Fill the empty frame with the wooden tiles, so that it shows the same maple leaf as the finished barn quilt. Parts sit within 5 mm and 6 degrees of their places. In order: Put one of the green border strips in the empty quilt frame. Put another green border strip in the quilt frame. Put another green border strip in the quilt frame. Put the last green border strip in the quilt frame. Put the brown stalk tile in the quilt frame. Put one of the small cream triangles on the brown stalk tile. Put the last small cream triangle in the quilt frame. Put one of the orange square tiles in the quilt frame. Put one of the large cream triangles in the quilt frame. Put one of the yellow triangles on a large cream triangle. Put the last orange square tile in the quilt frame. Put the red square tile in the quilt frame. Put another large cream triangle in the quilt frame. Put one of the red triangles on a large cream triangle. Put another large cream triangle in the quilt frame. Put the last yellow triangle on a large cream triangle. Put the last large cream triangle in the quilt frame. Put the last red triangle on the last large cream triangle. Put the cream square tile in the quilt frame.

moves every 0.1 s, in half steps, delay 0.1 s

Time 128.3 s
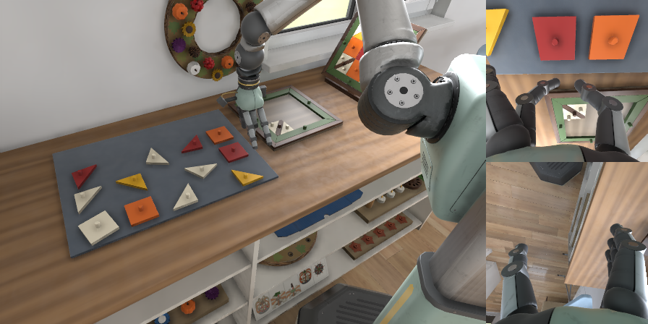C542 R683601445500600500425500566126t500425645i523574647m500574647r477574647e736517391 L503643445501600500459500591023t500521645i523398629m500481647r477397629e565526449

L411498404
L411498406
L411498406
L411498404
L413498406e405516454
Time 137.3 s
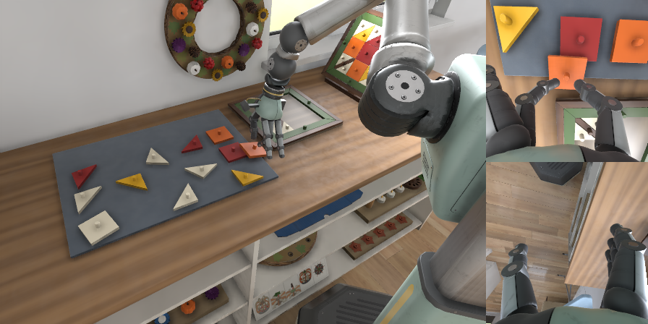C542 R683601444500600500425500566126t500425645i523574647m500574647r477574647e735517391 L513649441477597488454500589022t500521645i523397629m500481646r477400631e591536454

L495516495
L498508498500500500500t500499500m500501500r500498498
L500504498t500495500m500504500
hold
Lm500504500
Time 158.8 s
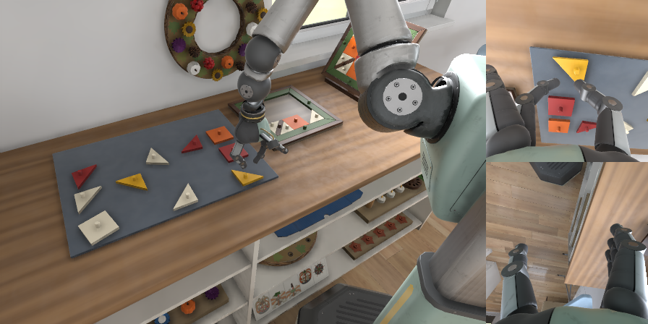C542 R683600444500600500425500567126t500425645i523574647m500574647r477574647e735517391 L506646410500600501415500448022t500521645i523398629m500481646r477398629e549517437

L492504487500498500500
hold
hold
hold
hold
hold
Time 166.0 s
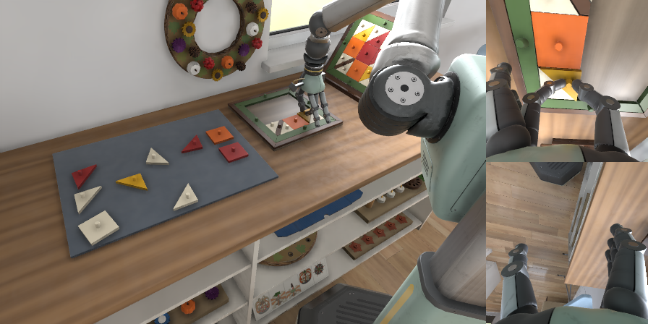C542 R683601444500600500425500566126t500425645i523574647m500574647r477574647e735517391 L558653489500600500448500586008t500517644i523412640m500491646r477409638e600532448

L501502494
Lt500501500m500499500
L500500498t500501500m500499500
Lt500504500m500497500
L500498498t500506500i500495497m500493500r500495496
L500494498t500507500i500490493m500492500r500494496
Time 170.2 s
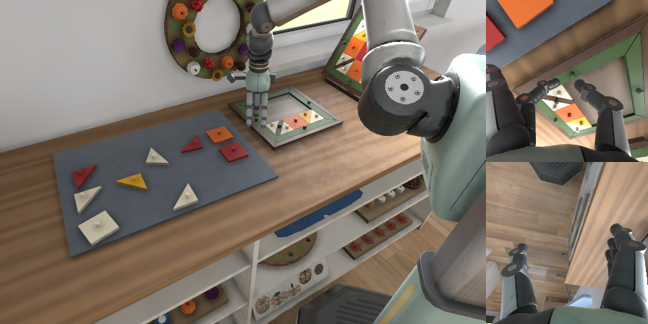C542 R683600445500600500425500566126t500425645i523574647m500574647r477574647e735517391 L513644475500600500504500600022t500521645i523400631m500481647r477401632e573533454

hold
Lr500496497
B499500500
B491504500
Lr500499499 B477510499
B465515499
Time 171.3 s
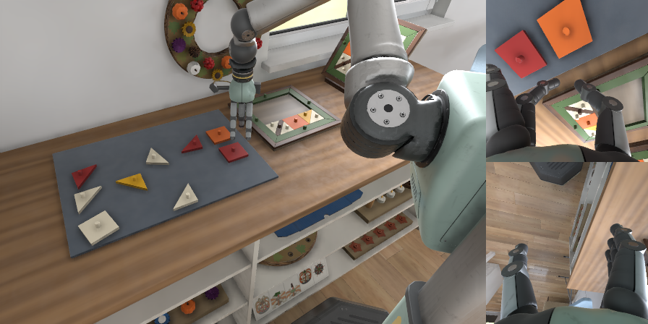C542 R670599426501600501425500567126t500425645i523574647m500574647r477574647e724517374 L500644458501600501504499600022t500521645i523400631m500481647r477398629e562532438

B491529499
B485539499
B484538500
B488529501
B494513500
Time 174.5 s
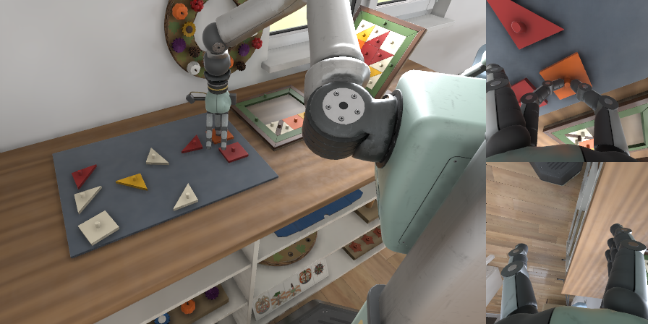C542 R652601426500600500426500567126t500425645i523574647m500574647r477574647e705517372 L483654458500600500505500600007t500514644i523404635m500489646r477401632e541538439

Li500504503m500512495r500506505
Li500502502r500507505
Lr500507504
Li500500499r500507504
Li500501500r500507504
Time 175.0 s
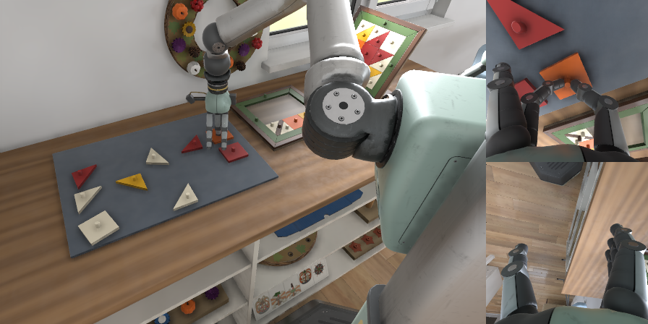C542 R652600426500600500426500567126t500425645i523574647m500574647r477574647e705517372 L483654458500600500505500600007t500514644i523411640m500489646r477411639e541538439

L499498496i500503502r500507504
Li500507504r500507504
hold
Li500503502r500504502
Li500502501
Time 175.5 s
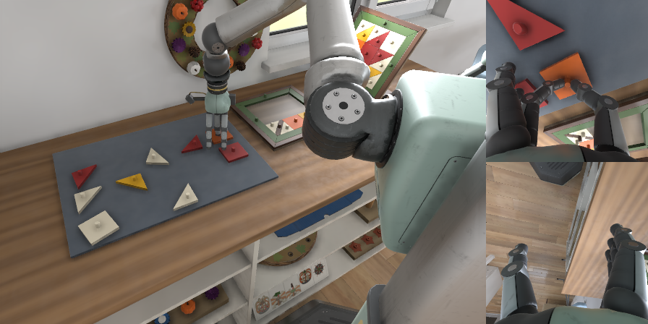C542 R652600426500600500426500567126t500425645i523574647m500574647r477574647e705517372 L483654458500600500505500600007t500514644i523417643m500489646r477420644e541538439

L500492498
L500484498i500500499
L506470501i500501500r500501500
L512460503
L528460516i500504502m500511496r500501500
L553470531500498500500
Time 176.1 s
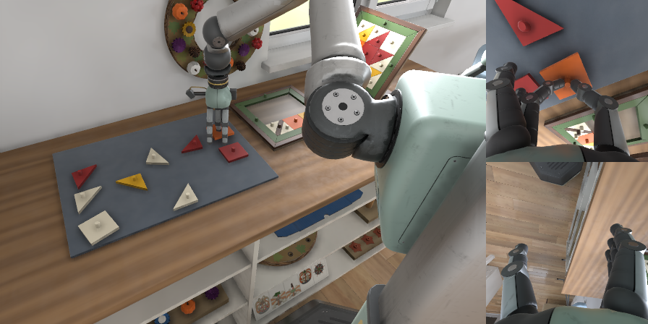C542 R652600426500600500426500567126t500425645i523574647m500574647r477574647e705517372 L484648459500600500505500600007t500514644i523418643m500489646r477422645e543535437

L573482544
L586492551500498500500e550492488
L592496554500498500500e546496490
L592498554500498500500e543500491
L588500551500498500500
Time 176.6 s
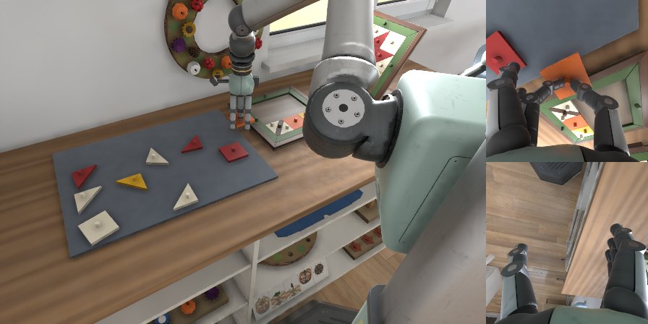C542 R652601426500600500426500567126t500425645i523574647m500574647r477574647e705517372 L502644471500600500503500600007t500514644i523422645m500489646r477423645e555532434

L583504549
L570508539500498498500
L551510529
L532508518
L517504510
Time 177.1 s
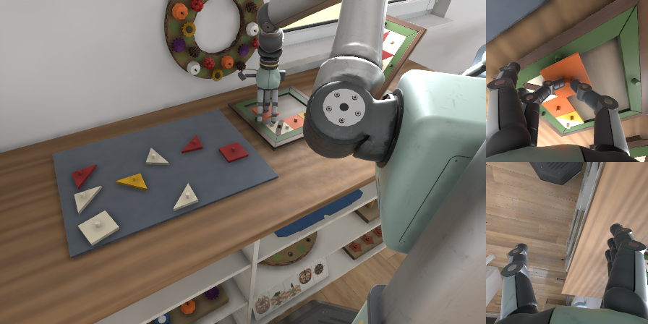C542 R653601426500600500426500567126t500425645i523574647m500574647r477574647e705517372 L522646484500600500501500600007t500514644i523422645m500489646r477423645e564534433

L506502503
hold
L500498498
L500498498500498500500
hold
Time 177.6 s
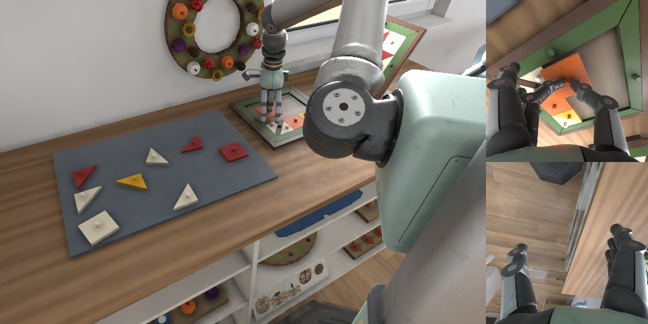C542 R652600426500600500426500567126t500425645i523574647m500574647r477574647e705517372 L524647485500600500501500600007t500514644i523422645m500489646r477423645e564535434

hold
L500506498
L501516496500498500500e505520509
L499520496e509526511
L500516498e509526511
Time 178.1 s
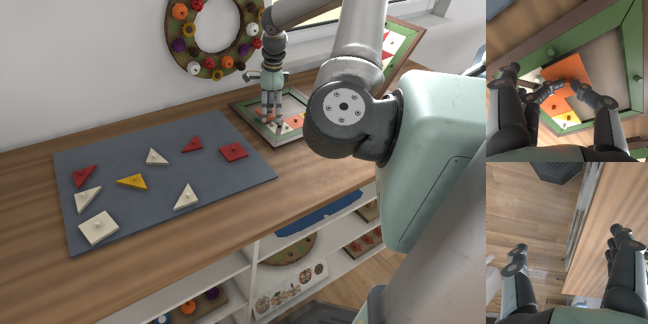C542 R652601426500600500426500567126t500425645i523574647m500574647r477574647e705517372 L524649485500600500500500600007t500514644i523422645m500489646r477423645e565537434

L500514498
L498510498t500494498m500508497
L499508494t500498499m500503499
L499504492t500501500m500499500
L501502494
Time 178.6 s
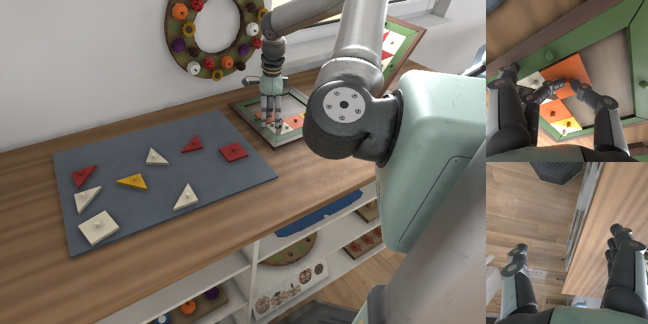C542 R652601426500600500426500567126t500425645i523574647m500574647r477574647e705517372 L524653485500600500499500600008t500514644i523422645m500489646r477423645e566540436

L500500498t500501500m500499500
Lt500501500
Lt500503500m500497500
L500496498t500506500i500492496m500493500r500492496
L500494498t500505500i500486492m500492499r500484491
Lt500503500i500481488m500495500r500483491
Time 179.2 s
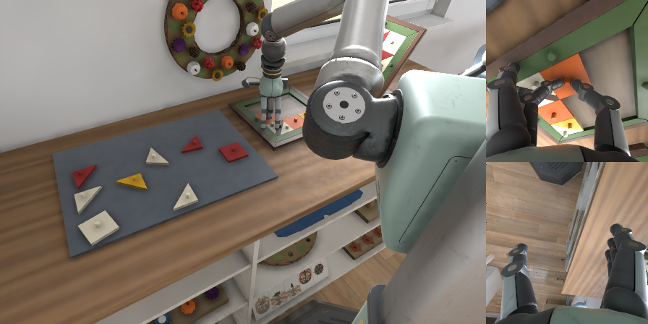C542 R652600426500600500426500567126t500425645i523574647m500574647r477574647e705517372 L524654485500600500499500600013t500517644i523422645m500486647r477423645e566541436

Li500484489m500498500r500484490
Li500488491r500489492
Lr500493494
L498496498i500496497
L498488498i500498498
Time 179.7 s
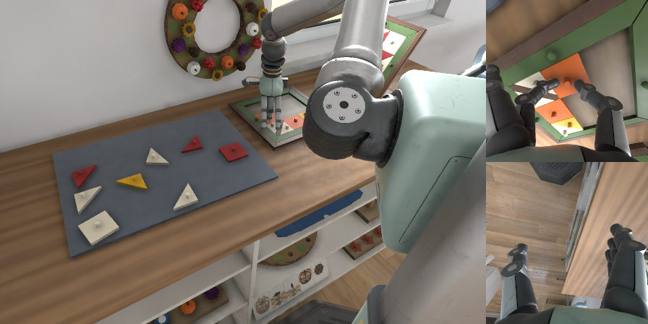C542 R652601426500600500426500567126t500425645i523574647m500574647r477574647e705517372 L524653485500600500499500600022t500521645i523400631m500480646r477400632e566540436

L499478496r500497497
L497466490502498500500
L488458480500494500500
L472464454500488500500
L455478428500482500500r500496497
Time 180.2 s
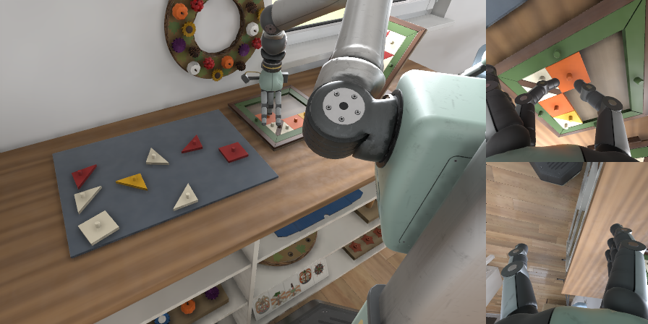C542 R652601426500600500426500567126t500425645i523574647m500574647r477574647e705517372 L523647483500600500497500600022t500521645i523398629m500480646r477400631e567536433

L441490408500476500500e492476487
L436496399500474500500r500497498e483478492
L433500395498474500500e478484497
L434500399498474502500e471488502
L438504403500474502500r500501501
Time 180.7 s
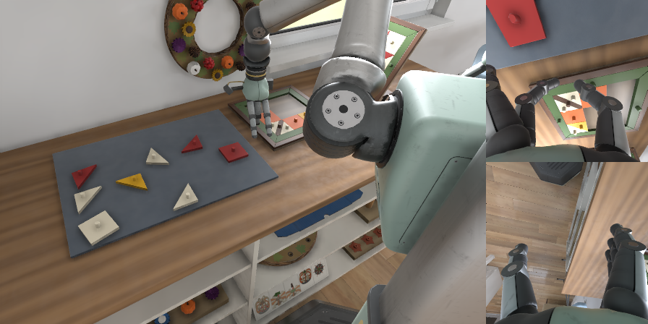C542 R652600426500600500426500567126t500425645i523574647m500574647r477574647e705517372 L508644459500600501476499597022t500521645i523398629m500480646r477396628e564530430

L446508415500478500500
L458510432498484500500
L468510452498488500500
L482508469500492502500
L492506485500496502500
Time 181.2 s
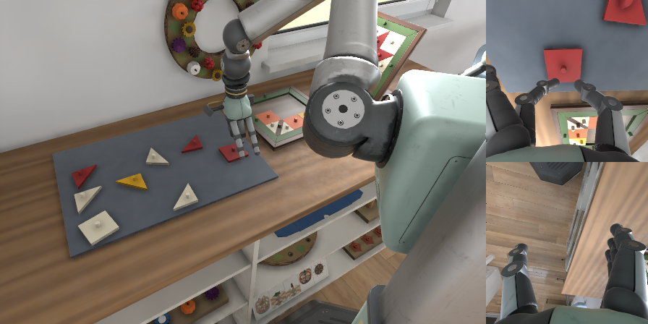C542 R652600426500600500426500567126t500425645i523574647m500574647r477574647e705517372 L496646438500600500459500591022t500521645i523398629m500480646r477398629e555529432

L499502494
hold
hold
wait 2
L502506498
L502516498
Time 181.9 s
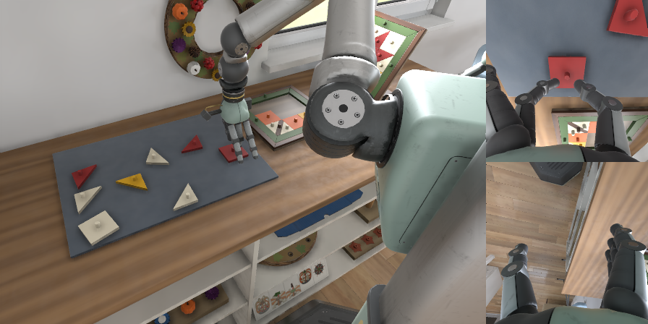C542 R652600426500600500426500567126t500425645i523574647m500574647r477574647e705517372 L495647436500600500457500591022t500521645i523398629m500480646r477397629e554530433

L502522498
L500524498
L500518498
L500512498t500499500m500501500
L500506498t500496500m500505500
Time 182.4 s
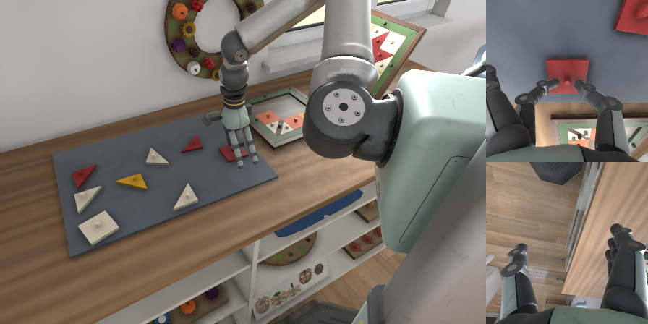C542 R652601426500600500426500567126t500425645i523574647m500574647r477574647e705517372 L495653437500600500458500591022t500521645i523398629m500480646r477397629e553533435

hold
L500500498t500496500
Lt500496500m500505500
Lt500496500
Lt500496500m500504500
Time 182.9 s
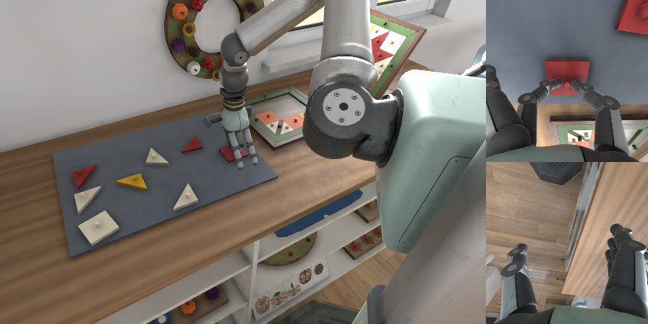C542 R652600426500600500426500567126t500425645i523574647m500574647r477574647e705517372 L495654437499600500458500591014t500517645i523398629m500485646r477397629e552534436

Lt500496500m500505500
Lt500499500m500501500
Lt500497499i500501501m500506498r500501501
Lt500494497i500505504m500510495r500504504
Lt500492496i500506505m500513494r500508506
Lt500493497i500506505r500508506
L500498498t500492497i500506505r500506505
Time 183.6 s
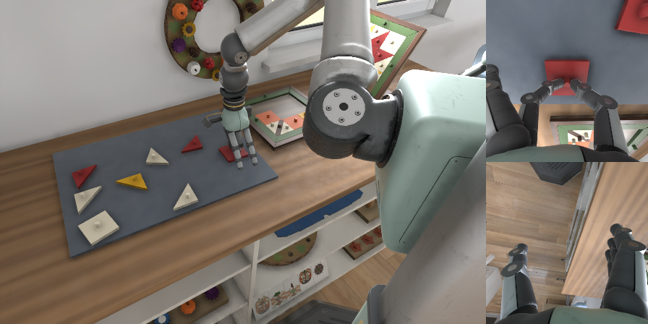C542 R652601426500600500426500567126t500425645i523574647m500574647r477574647e705517372 L495654437499600500458500591007t500514644i523401632m500488646r477401632e552534436

L500488498i500507505r500507505e497488492
L502478498i500507505r500507504e502480486
L508466503i500507504r500506504e514478484
L514456516i500507504r500506504e525478479
L535464543i500507504r500507504
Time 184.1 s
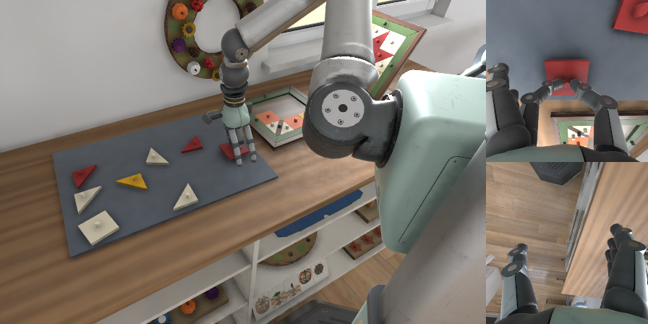C542 R652600426500600500426500567126t500425645i523574647m500574647r477574647e705517372 L495650437500600500458500591007t500513644i523410639m500489646r477412640e554530433

L556476568500498498500i500507504r500505503
L570488585i500507504
L577494596500498500500i500506503r500502501
L579498597500498500500e533510494
L580500597e522510499
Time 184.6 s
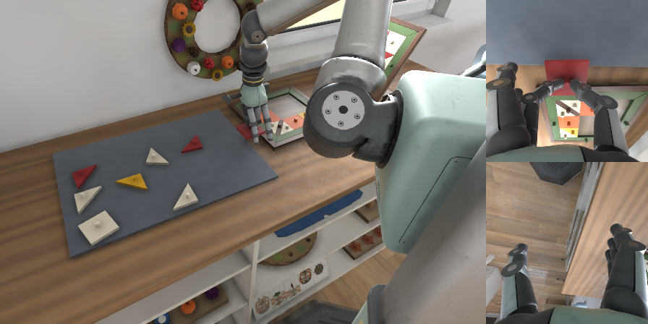C542 R652601426500600500426500567126t500425645i523574647m500574647r477574647e705517372 L510644456500600500456500590007t500513644i523420644m500489646r477417643e566529429

L580498599e514512504
L579500597500498498500
L573502590
L564504581502498500500
L551506563502498500500
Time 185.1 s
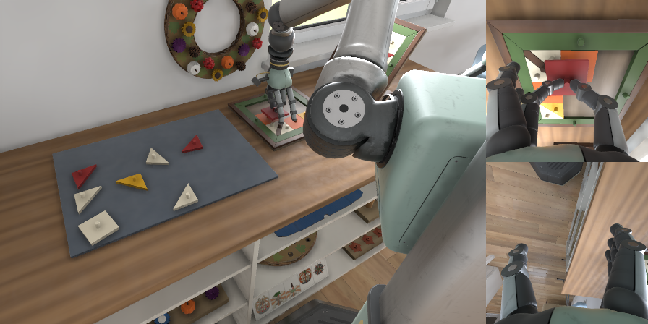C542 R653601426500600500426500567126t500425645i523574647m500574647r477574647e705517372 L531645483500600499455501589007t500513644i523422645m500489646r477419644e569533431

L535508543e502534518
L519506523e504528515
L509504509
L502500502
hold
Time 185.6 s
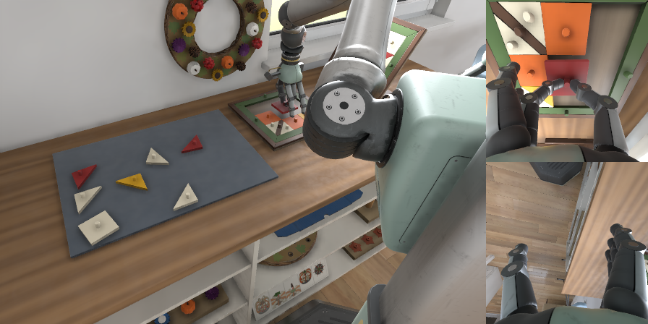C542 R653600426500600500426500567126t500425645i523574647m500574647r477574647e705517372 L539647494500600500454500589007t500513644i523422645m500489646r477419644e570539434

hold
hold
L500498498
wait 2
L500508498
L500518498
L498522498
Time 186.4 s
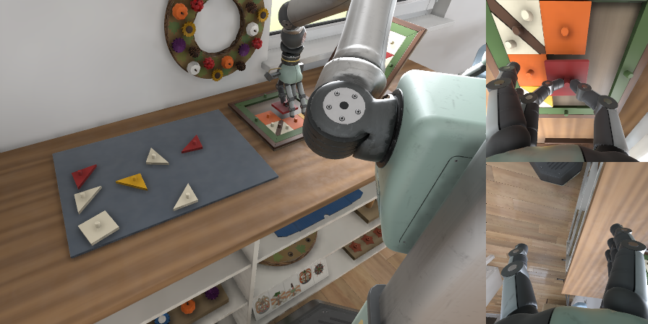C542 R652600426500600500426500567126t500425645i523574647m500574647r477574647e705517372 L539648495500600500454500589007t500513644i523422645m500489646r477419644e570539434

L498518498
L500514498
L500510498t500494498m500509497r500501500
L499508496t500498499m500503499
L499504494t500501500m500499500r500499500
